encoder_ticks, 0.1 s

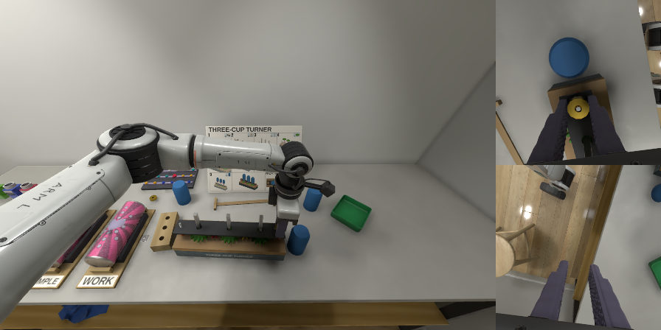R joints 131 84 -93 129 -61 116 -55, 270 -350 329, 0 0 -100, 96 28 0, 30. L joints 90 5 -98 82 -89 82 -11, 448 -35 110, 0 0 -100, -100 -4 0, 29. Torso joints 390. Base. Head 10 38. Camera 155 14 572, 78 13 -61, 17 -99 0
3542,3002,985,3512,1355,3366,1425,30,3068,2106,933,2981,1033,2982,1922,29,390,0,0,2048,2157,2479

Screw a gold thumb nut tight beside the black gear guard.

3542,3002,985,3512,1355,3366,1425,30,3077,2105,922,2981,1042,2972,1621,0,390,0,0,2048,2155,2480
